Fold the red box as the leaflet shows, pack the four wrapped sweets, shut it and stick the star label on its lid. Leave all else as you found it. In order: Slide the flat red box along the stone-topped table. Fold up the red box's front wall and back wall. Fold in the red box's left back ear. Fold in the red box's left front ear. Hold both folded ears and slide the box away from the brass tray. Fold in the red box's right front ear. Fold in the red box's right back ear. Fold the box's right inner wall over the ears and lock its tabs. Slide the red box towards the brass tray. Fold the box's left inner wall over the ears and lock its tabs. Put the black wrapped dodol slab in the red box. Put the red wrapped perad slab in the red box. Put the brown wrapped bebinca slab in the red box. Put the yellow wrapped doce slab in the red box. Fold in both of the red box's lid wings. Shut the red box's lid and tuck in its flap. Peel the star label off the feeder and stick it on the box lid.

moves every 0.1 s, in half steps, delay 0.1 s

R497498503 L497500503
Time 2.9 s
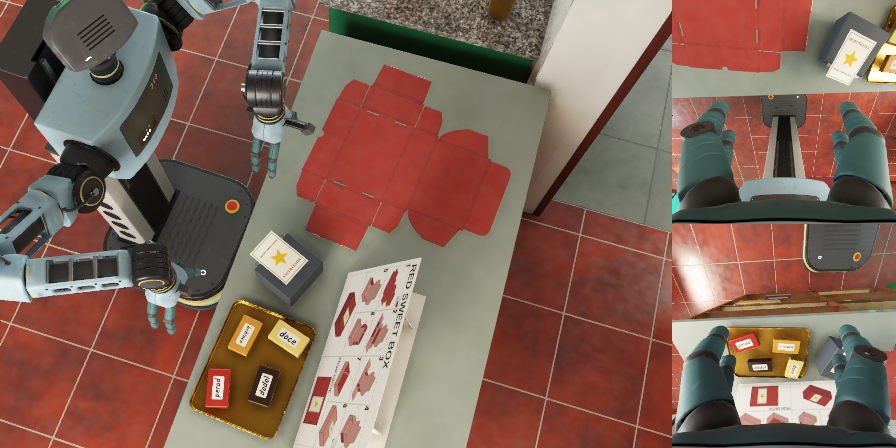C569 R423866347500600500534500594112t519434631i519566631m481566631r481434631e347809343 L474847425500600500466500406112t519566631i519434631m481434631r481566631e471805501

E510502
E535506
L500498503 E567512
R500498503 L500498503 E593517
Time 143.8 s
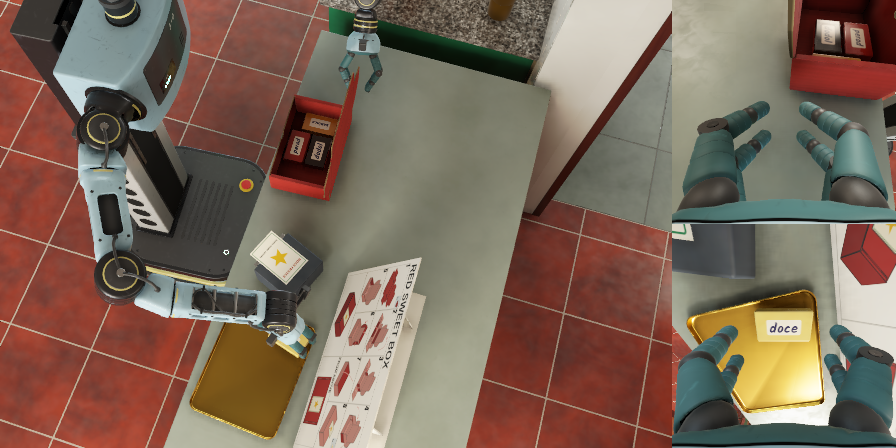C569 R478902335500600500584501445096t519444631i519556631m481556631r481444631e406824345 L521909498491568427401500512030t518523631i519477631m481477631r481523631e460849571

hold
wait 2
R500500504
hold
hold
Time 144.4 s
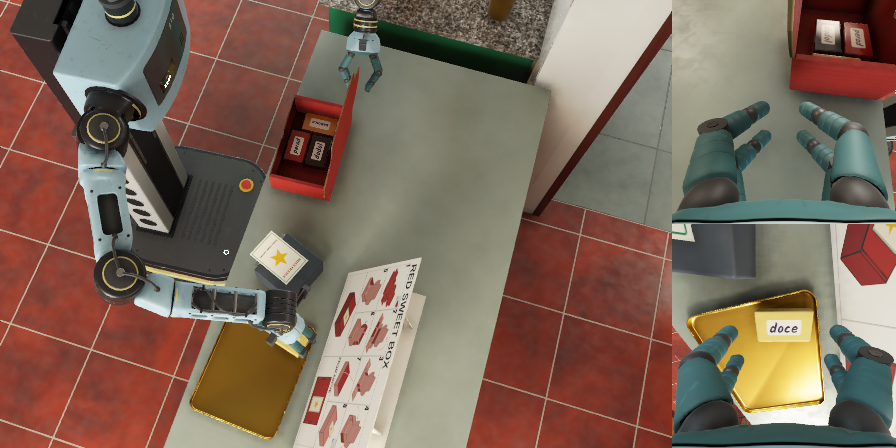C569 R478902336500600500584500445096t519444631i519556631m481556631r481444631e406824345 L521909498491568427401500512030t518523631i519477631m481477631r481523631e460849571

R498498502
hold
hold
R498526502
R498552502500502500500
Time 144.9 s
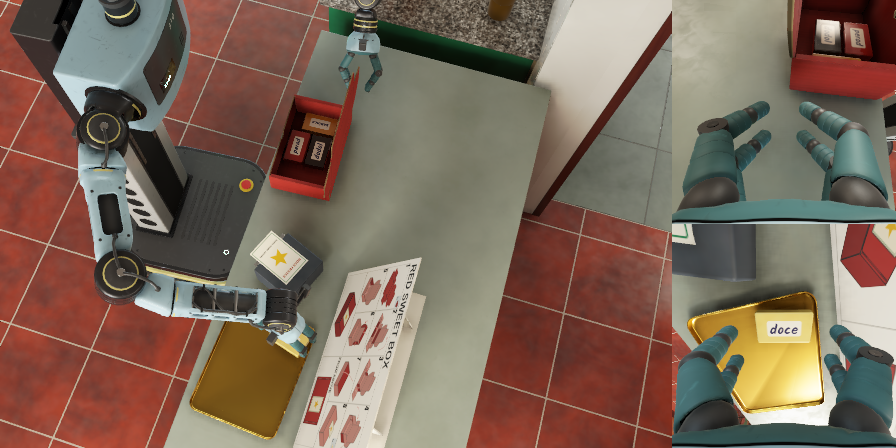C569 R478902336500600500584500445096t519444631i519556631m481556631r481444631e406824345 L521909498491568427401500512030t518523631i519477631m481477631r481523631e460849571

R498562502
R498554502
R498542500
R496534500
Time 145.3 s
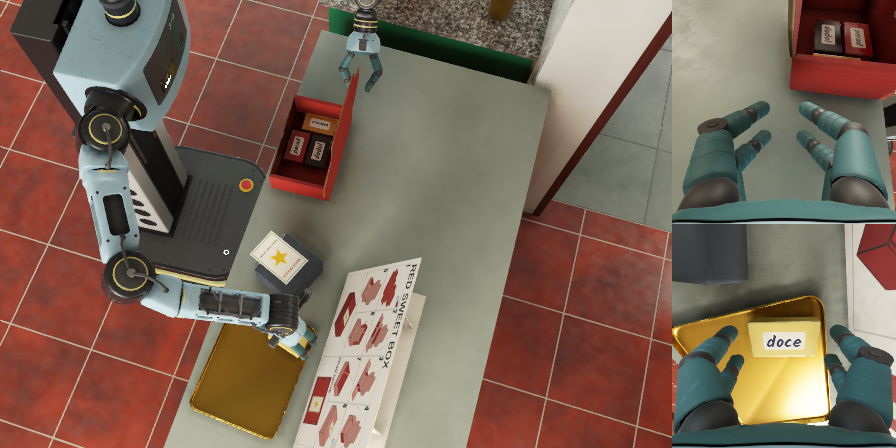C569 R478911336499600500583501445096t519444631i519556631m481556631r481444631e408827346 L521909498491568427401500512030t518523631i519477631m481477631r481523631e460849571

R496520500
R498510502
hold
Rt500504500i500495500m500496500r500504500
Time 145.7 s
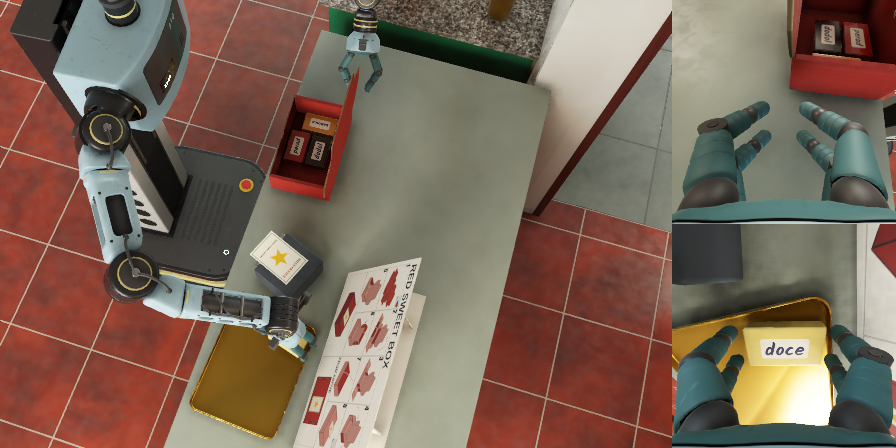C569 R478916336499600500583500445096t519444631i519556631m481556631r481444631e409829347 L521909498491568427401500512030t518523631i519477631m481477631r481523631e460849571

hold
Rt500504500i500495500m500496500r500504500
Rt500505500i500495500m500495500r500504500
Ri500495500r500504500
Rt500505500i500494500m500495500r500504500
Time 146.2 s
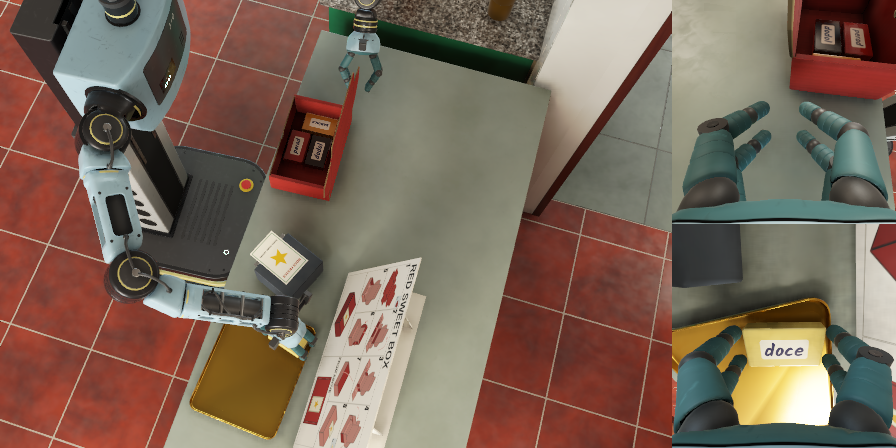C569 R478916336500600500583500445086t519449631i519551631m481552631r481448631e409829347 L521909498491568427401500512030t518523631i519477631m481477631r481523631e460849571

Rt500499500i500499500m500495500r500504500
Rt500499500m500495500r500505500
Rt500502500i500495500m500497500r500503500
Rt500507501i500490501m500492501r500508501
Rt500508500i500489501m500491501r500509501
Rr500510501
Rm500491501
hold
Rt500505501
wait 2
R498476500
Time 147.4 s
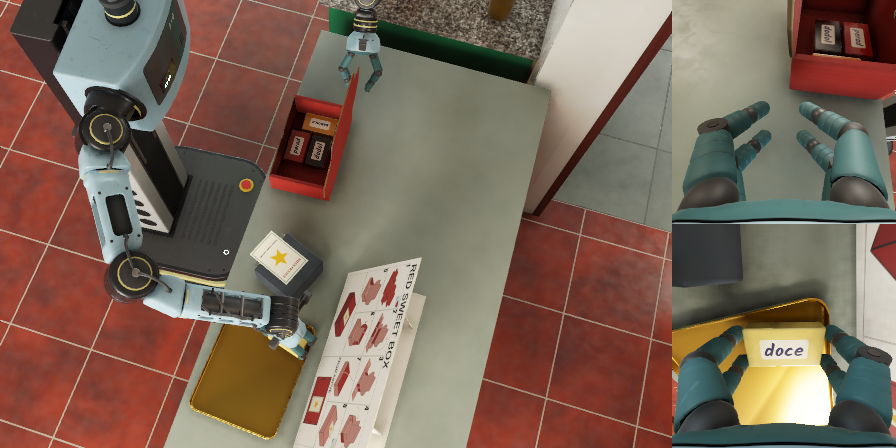C569 R478916336500600500583500445081t519451631i519548631m481549631r481452631e409829347 L521909498491568427401500512030t518523631i519477631m481477631r481523631e460849571

R498450500
R498416502500496500500
R497394506500494500500
R498388518500492500500
